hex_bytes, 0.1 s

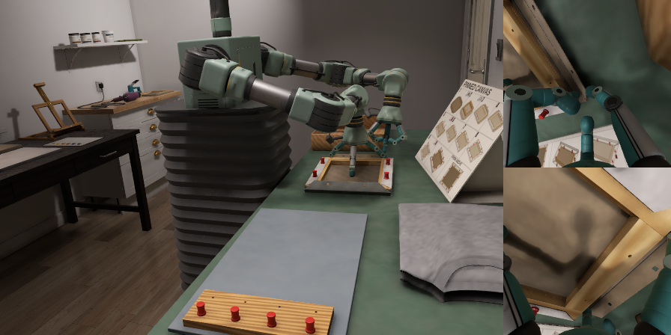R 322 443 1355, 2 100 4, 32 -5 95, 142, tips 0 -109 127, 95 55 128, -95 55 129. L 440 402 1414, -21 96 -18, 29 24 93, 13, tips 0 6 150, 17 -9 108, -16 -9 109. Base. Camera 441, -2 29 96, 100 8 0

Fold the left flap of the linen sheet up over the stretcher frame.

80080080080080080000080080080080080080080080080091781883680D7E5807EE7800800800800800800800800800800800800
